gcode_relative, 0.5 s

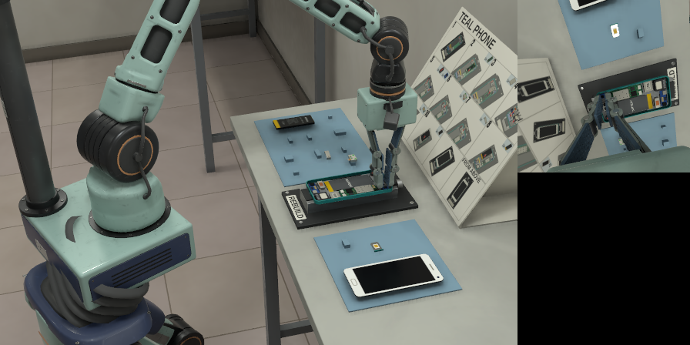R 472 -206 61, 1 0 -100, -91 42 -1, 9. Base. Camera -418 -1050 862, 48 69 -54, 80 -60 -5

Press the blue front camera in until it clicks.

G91 G1 X0.3 Y3.7 Z-7.4 A-0.6 B0.4 C0.0 S0.4
